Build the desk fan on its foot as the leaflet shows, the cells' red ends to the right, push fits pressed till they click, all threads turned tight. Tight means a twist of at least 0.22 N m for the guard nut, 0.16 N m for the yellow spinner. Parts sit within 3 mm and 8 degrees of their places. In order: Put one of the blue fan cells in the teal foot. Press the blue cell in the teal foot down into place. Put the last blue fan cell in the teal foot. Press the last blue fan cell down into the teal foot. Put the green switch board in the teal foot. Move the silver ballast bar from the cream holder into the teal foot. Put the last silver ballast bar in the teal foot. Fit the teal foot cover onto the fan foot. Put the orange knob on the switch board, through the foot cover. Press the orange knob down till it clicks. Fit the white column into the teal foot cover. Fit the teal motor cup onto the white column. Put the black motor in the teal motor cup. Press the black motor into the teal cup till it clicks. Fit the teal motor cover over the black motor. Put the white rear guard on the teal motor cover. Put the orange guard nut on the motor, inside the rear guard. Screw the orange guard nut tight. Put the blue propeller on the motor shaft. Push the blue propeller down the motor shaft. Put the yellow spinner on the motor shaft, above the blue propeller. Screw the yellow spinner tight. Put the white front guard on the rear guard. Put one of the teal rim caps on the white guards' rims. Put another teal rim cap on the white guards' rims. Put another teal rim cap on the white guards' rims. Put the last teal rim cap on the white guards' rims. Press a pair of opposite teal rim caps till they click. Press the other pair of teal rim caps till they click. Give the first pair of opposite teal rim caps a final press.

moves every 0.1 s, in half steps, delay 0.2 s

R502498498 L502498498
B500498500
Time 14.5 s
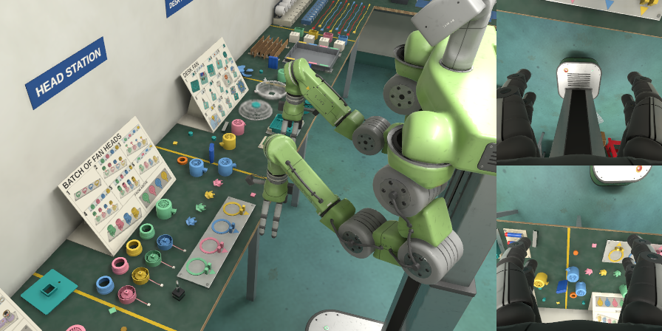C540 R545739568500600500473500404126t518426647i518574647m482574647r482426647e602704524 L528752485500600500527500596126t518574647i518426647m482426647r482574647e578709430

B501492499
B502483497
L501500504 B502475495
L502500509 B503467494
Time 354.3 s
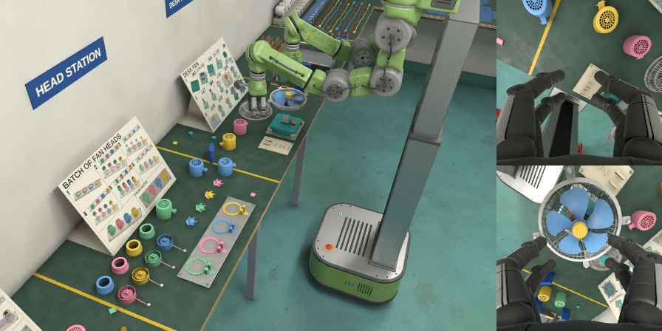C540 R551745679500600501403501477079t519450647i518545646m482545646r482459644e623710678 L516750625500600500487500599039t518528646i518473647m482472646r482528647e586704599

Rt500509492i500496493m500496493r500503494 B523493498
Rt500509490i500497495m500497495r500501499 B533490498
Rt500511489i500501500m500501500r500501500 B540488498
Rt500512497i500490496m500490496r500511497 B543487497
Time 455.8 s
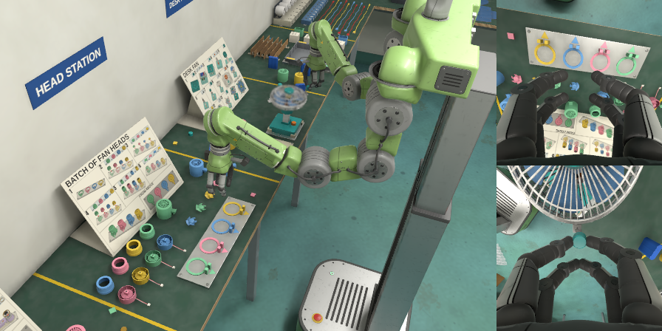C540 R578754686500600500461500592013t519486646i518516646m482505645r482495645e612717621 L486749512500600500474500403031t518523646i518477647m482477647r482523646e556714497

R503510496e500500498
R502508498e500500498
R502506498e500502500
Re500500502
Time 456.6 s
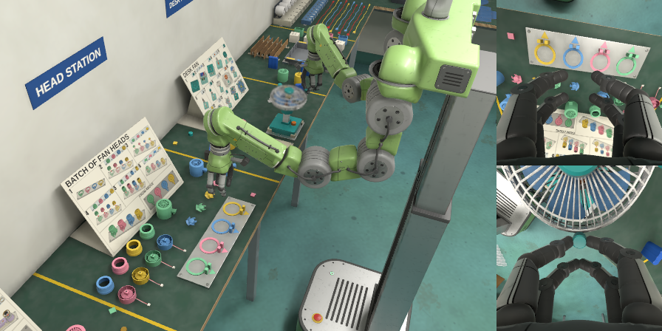C540 R577757685500600500461500592013t519486646i518516646m482505645r482495645e612718620 L486749512500600500474500403031t518523646i518477647m482477647r482523646e556714497

R501504496t500516492i500477489m500478487r500522487
Rt500506498i500492498m500492497r500508497
Rt500499500i500501500m500501500r500499500
Rt500499500i500501500m500501500r500499500
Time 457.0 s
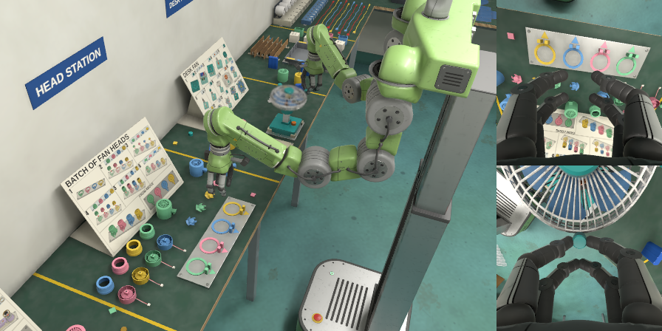C540 R577758684500600500461500592013t519486646i518516646m482505645r482495645e612719619 L486749512500600500474500403031t518523646i518477647m482477647r482523646e556714497

Rt500498500i500501500m500501500r500499500
Rt500498500i500501500m500502500r500498500
R502498498t500494500i500505500m500507500r500493500
Rt500494500i500506500m500512500r500489500
R502498498t500497500i500504500r500489500
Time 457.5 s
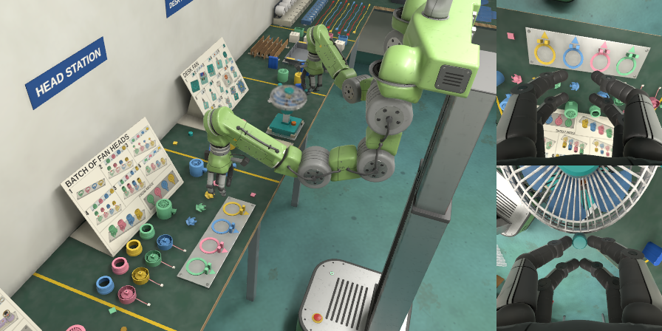C540 R577758684500600500461500592019t519483646i518518646m482507646r482492646e612719620 L486749512500600500474500403031t518523646i518477647m482477647r482523646e556714497

Rt500501500i500501500m500508500
Ri500498500
Rt500501500i500497500
hold
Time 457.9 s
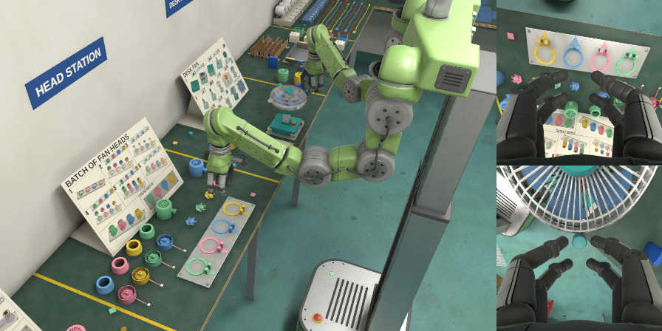C540 R577758684500600500461500592028t519479646i518523646m482519646r482481646e612719620 L486749512500600500474500403031t518523646i518477647m482477647r482523646e556714497

hold
R500480498
R500458498
R502436498
R502420498
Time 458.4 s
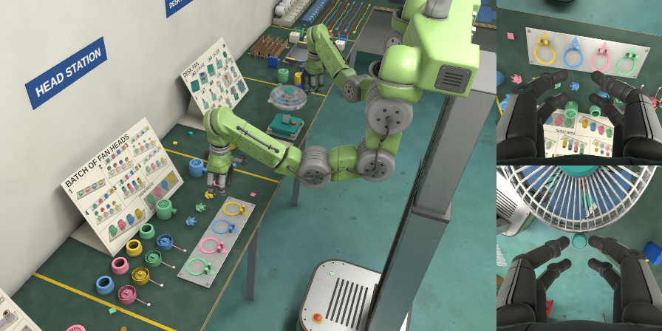C540 R577756685500600500461500592024t519480646i518520646m482520646r482480646e612718620 L486749512500600500474500403031t518523646i518477647m482477647r482523646e556714497

R503418496
R503430496
R500466498
R500500498
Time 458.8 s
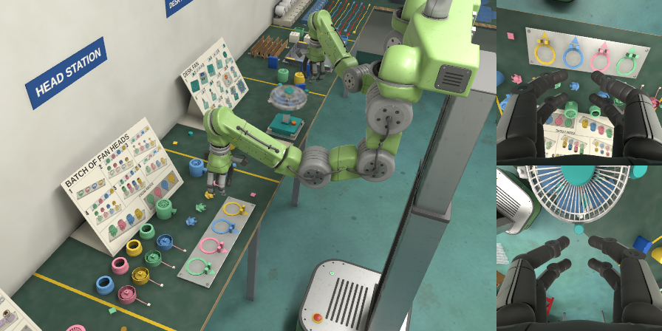C540 R577741685500600500461500592024t519480646i518520646m482520646r482480646e611706621 L486749512500600500474500403031t518523646i518477647m482477647r482523646e557714497

R500510498
hold
hold
hold
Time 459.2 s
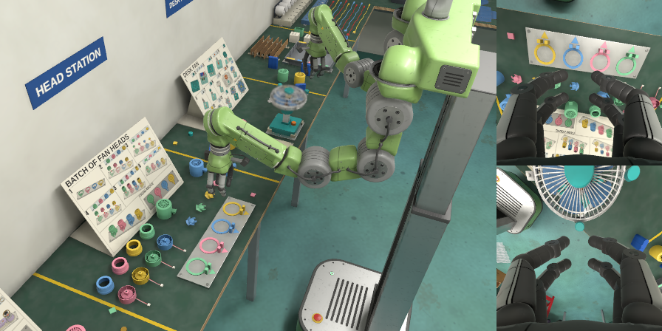C540 R577737684500600500461500592024t519480646i518520646m482520646r482480646e611703621 L486749512500600500474500403031t518523646i518477647m482477647r482523646e556714497

hold
R502498498
B501498500
B505492500
B511483500
B516474500
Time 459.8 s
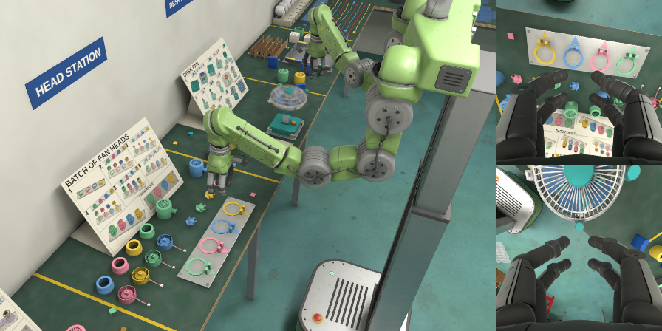C540 R577738684500600500461500592024t519480646i518520646m482520646r482480646e611703621 L486749512500600500474500403031t518523646i518477647m482477647r482523646e556714497

B521467500
B526460499
B530454499
B532449500
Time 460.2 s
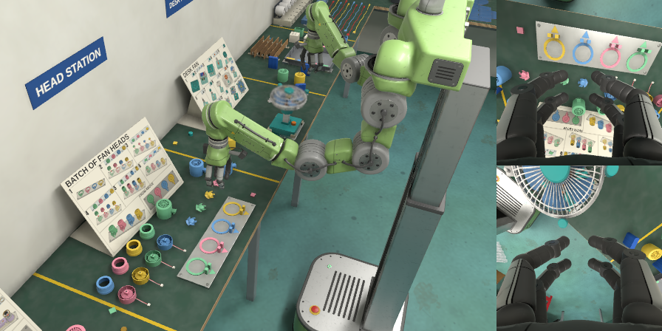C540 R575737696500600500461500592024t519480646i518520646m482520646r482480646e609703633 L484749523500600500474500403031t518523646i518477647m482477647r482523646e554714510

B534446500
B535445500
B536444499
B535445499
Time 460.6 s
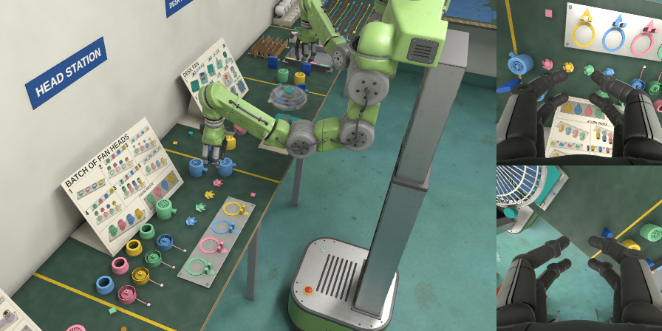C540 R570738722500600500461500592024t519480646i518520646m482520646r482480646e604703659 L479749550500600500474500404031t518523646i518477647m482477647r482523646e550714535

B534447500
B532451500
B528456500
B524462500
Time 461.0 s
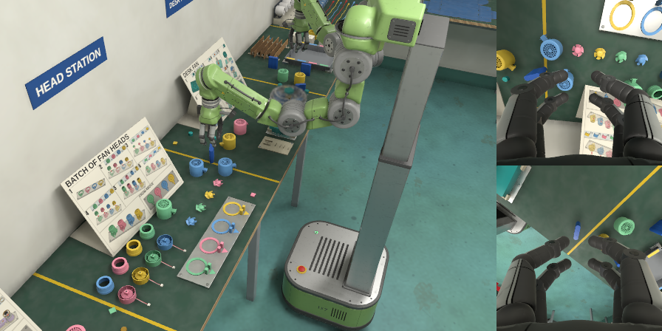C540 R565738751500600500461500592024t519480646i518520646m482520646r482480646e599703687 L474749579500600500474500404031t518523646i518477647m482477647r482523646e544714564

B520469500
B515477499
B509485500
hold
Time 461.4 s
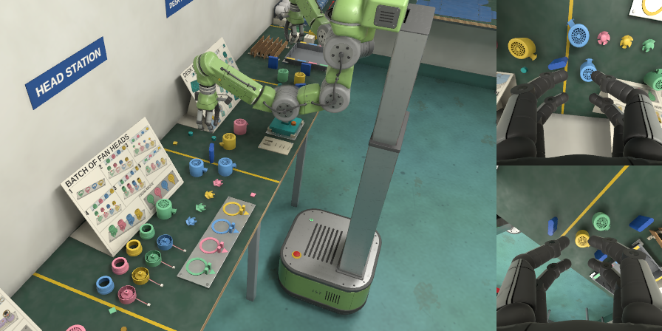C540 R562738772500600500461500592024t519480646i518520646m482520646r482480646e596703707 L470749600500600500474500404031t518523646i518477647m482477647r482523646e541714584

hold
hold
hold
hold
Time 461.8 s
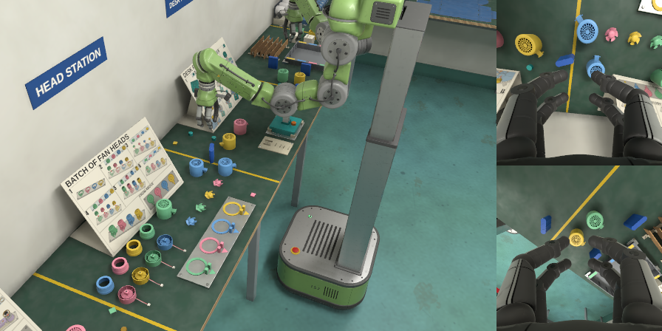C540 R561738776500600500461500592024t519480646i518520646m482520646r482480646e595703711 L469749604500600500473500404031t518523646i518477647m482477647r482523646e540714588

hold
hold
hold
hold
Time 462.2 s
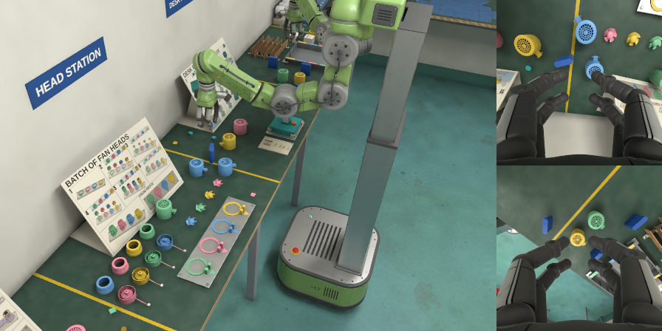C540 R561738775500600500461500592024t519480646i518520646m482520646r482480646e595703712 L469749603500600500474500404031t518523646i518477647m482477647r482523646e540714588

hold
L500508512500494500500t500498500i500502500m500502500r500499500
L497520534500488500500t500497500i500505499m500505499r500496500e493508515
L496538552500480500500t500490497i500516495m500516495r500485496e496510520
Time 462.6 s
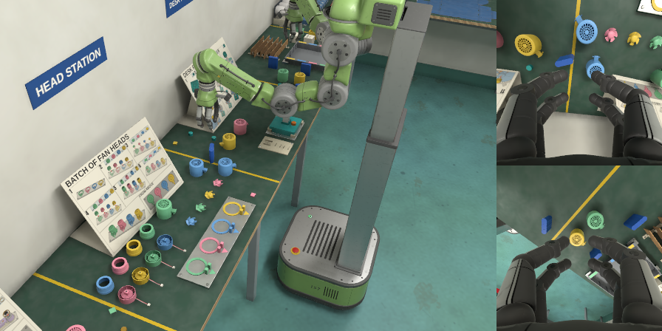C540 R561738776500600500461500592024t519480646i518520646m482520646r482480646e595703712 L469749603500600500473500404031t518523646i518477647m482477647r482523646e540714588

L496552562500472500500t500498499i500504499m500504499r500498499
L496562571500462500500t500502501i500497501m500497501r500502501
L493564574502456502500e492522531
L493564576502454502500
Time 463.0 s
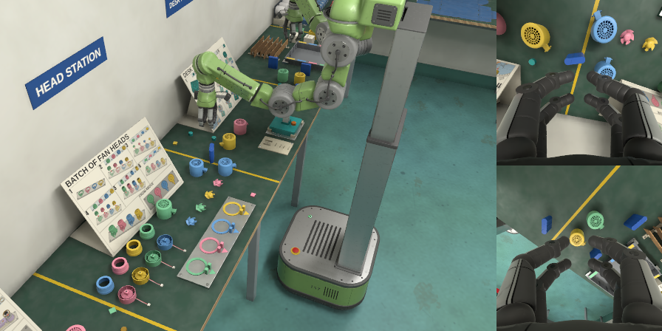C540 R561738776500600500461500592024t519480646i518520646m482520646r482480646e595703712 L468757614501600499488499401014t518516645i518487644m482487644r482514644e539717592

L495562576502454502500
L494558580502456502500r500501500
L494556580502458502500
L496552569502466500500i500499500
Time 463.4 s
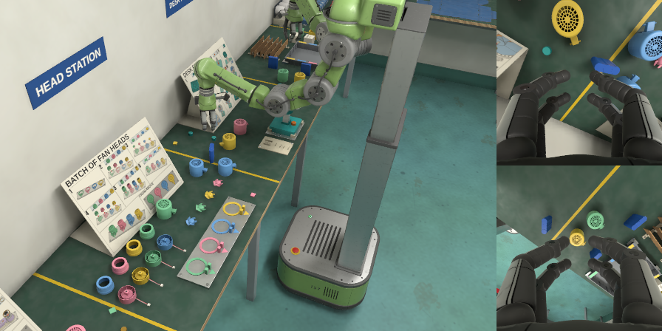C540 R561738776500600500461500592024t519480646i518520646m482520646r482480646e595703712 L467772631500600499522499402025t518521647i518480646m482480646r482520646e536721600

L498550553504474501500
L498544530504484503500
L500536510502492502500
L502520498
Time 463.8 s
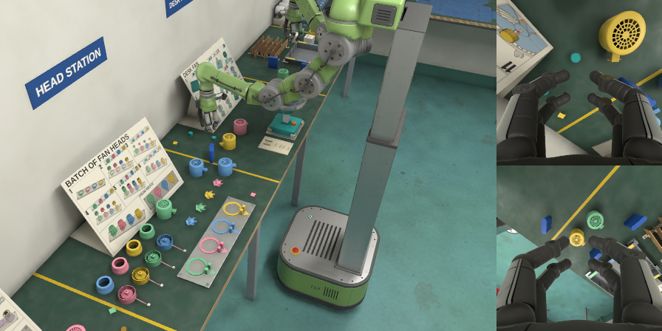C540 R561738776500600500461500592024t519480646i518520646m482520646r482480646e595703712 L465784647501600499547499411026t518521647i518479646m482479646r482521646e532719608

hold
hold
L500498498
L500502498
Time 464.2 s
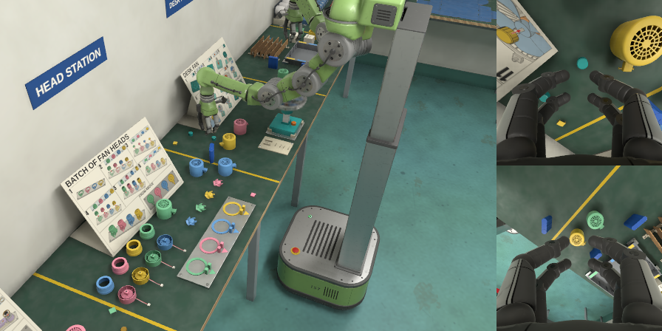C540 R561738776500600500461500592024t519480646i518520646m482520646r482480646e595703712 L465789648500600500550500413026t518521647i518479646m482479646r482521646e531720608

L505524495
L511546494
L511550494
L505540497
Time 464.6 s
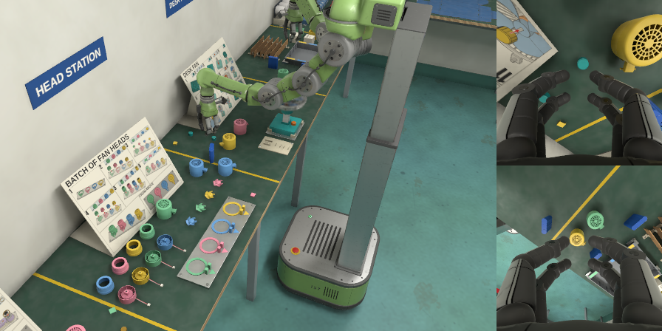C540 R561738776500600500461500592024t519480646i518520646m482520646r482480646e595703712 L465791648500600500550500413026t518521647i518479646m482479646r482521646e532720608

L503522496
hold
hold
hold
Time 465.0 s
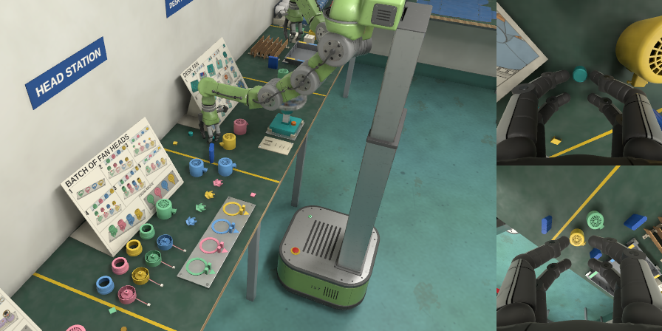C540 R561738776500600500461500592024t519480646i518520646m482520646r482480646e595703712 L467800647500600500550500413026t518521647i518479646m482479646r482521646e531720608

hold
Lt500494500i500505500m500504500r500495500
hold
Lt500494500m500504500
Lt500494500i500505500m500505500r500495500
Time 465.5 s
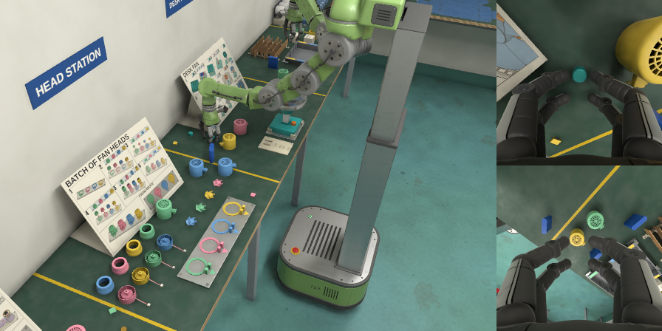C540 R561738776500600500461500592024t519480646i518520646m482520646r482480646e595703712 L467800647500600500550500413025t518520647i518480646m482480646r482520646e532721608

Lt500499500i500500499r500495500
Li500500499m500505500r500495500
Lt500501499m500505500r500495500
Lm500505500r500495500
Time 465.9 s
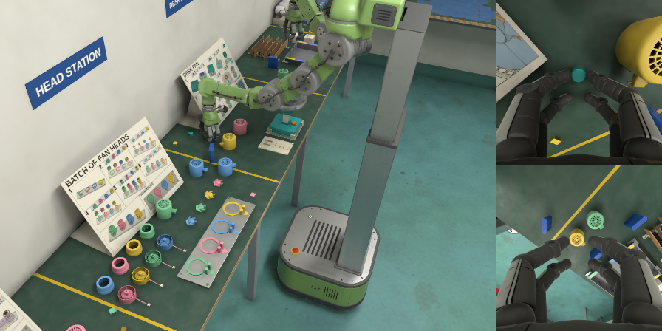C540 R561738776500600500461500592024t519480646i518520646m482520646r482480646e595703712 L467800647500600500550500413017t518515648i518482647m482485646r482514647e532721608

Li500499500m500505500r500495500
Lm500505500r500495500
Lm500505500r500496500
Lt500494498i500507498m500506497r500493497
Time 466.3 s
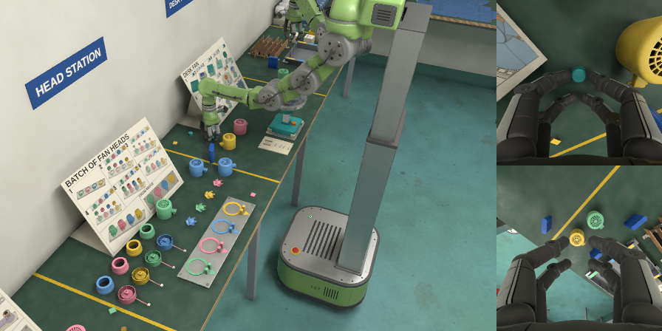C540 R561738776500600500461500592024t519480646i518520646m482520646r482480646e595703712 L467800647500600500550500413019t518516647i518481646m482491647r482508647e532721608

Lt500486494i500520493m500518490r500482490
Lt500499500i500501500m500502499r500498499
Lt500492497i500511496m500513494r500486494
Lt500484493i500523490m500524487r500476487
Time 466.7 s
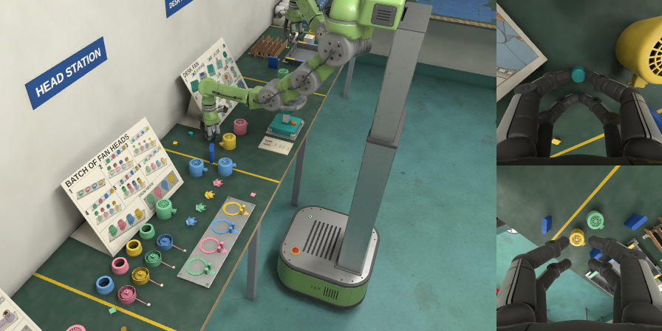C540 R561738776500600500461500592024t519480646i518520646m482520646r482480646e595703712 L467800647500600500550500413015t518514646i518483646m482494646r482505646e532721608

Lt500478489i500531484m500532480r500468480
Li500530485m500531480
hold
hold
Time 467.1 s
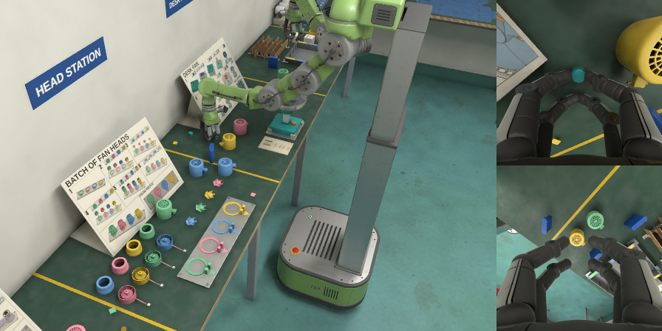C540 R561738776500600500461500592024t519480646i518520646m482520646r482480646e595703712 L467800647500600500550500413013t518513646i518483646m482495646r482505646e532721608

hold
hold
L501500496
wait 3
L500478498
L500456498
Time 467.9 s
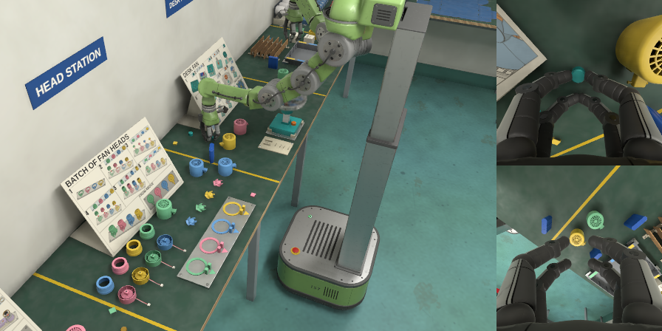C540 R561738776500600500461500592024t519480646i518520646m482520646r482480646e595703712 L467800647500600500550500413013t518513646i518483646m482495646r482504646e532721608

L502436498
L503420496
L502408498
L500406498
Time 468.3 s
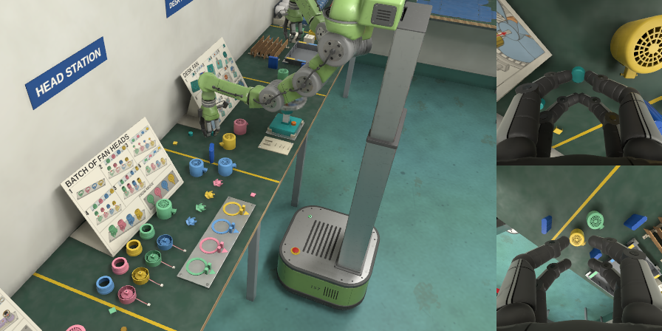C540 R561738776500600500461500592024t519480646i518520646m482520646r482480646e595703712 L467792647500600500550500413013t518513646i518483646m482495646r482504646e533721607

L500414498
L501428496
L500450498
L500472498
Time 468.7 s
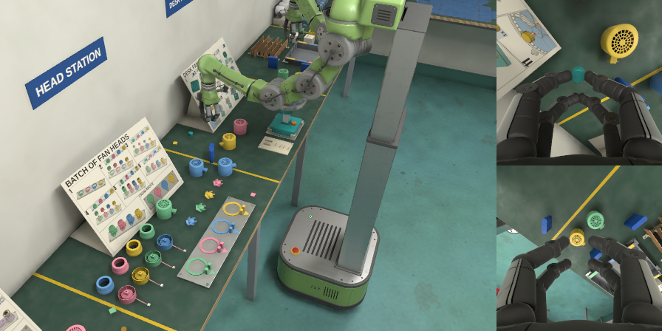C540 R561738776500600500461500592024t519480646i518520646m482520646r482480646e595703712 L467772647499600500550501413013t518513646i518483646m482495646r482504646e533719607

L502488498
hold
hold
hold
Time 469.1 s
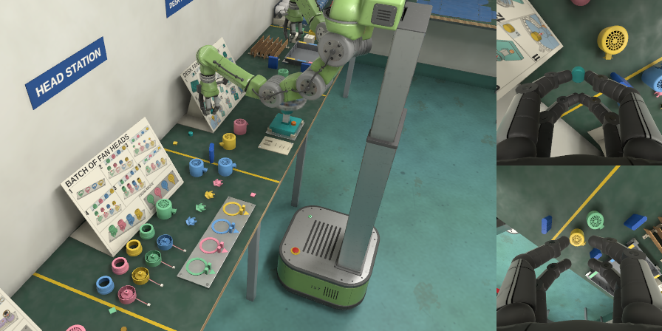C540 R561738776500600500461500592024t519480646i518520646m482520646r482480646e595703712 L467765647500600500550500413013t518513646i518483646m482495646r482504646e532717608

B497498500
B488493500
B475485500
B463478500
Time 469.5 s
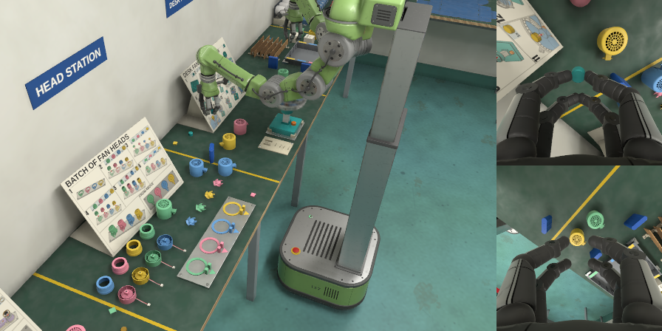C540 R562738776500600500461500592024t519480646i518520646m482520646r482480646e596703712 L467766647500600500550500413013t518513646i518483646m482495646r482504646e533717608

B455473500
B451471499
B451472499
B456475500
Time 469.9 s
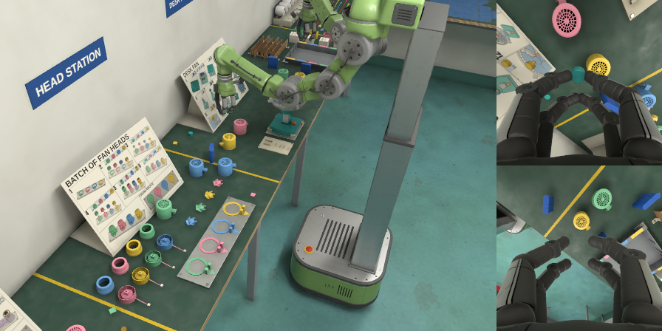C540 R582738778500600500461500592024t519480646i518520646m482520646r482480646e613703714 L487765650500600500550500413013t518513646i518483646m482495646r482504646e550717610

B465479500
B477486500
B490494500
hold
